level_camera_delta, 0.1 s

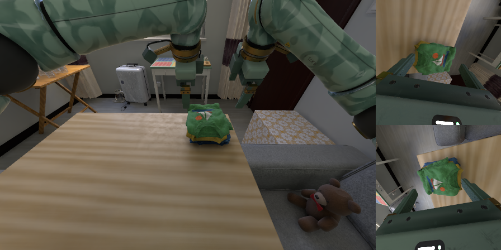R 157 168 388, -1 92 39, 1 39 -92, 110. L -6 169 390, 0 92 40, -1 -40 92, 110. Base. Head 0 39. Camera 424, 0 63 78, 100 0 0

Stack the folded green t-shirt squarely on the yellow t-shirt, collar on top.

R506499480500500500501 L478499480500500500500 B500500500
